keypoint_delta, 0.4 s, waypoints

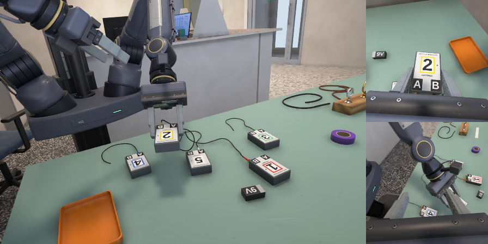R -162 54 514, 50 66 56, 75 0 -66, 74. L -59 231 480, 3 71 -70, -100 0 -4, 54. Camera 362, -4 40 92, 100 9 0

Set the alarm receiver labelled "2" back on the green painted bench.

R500500500 L499576458531490485510490499
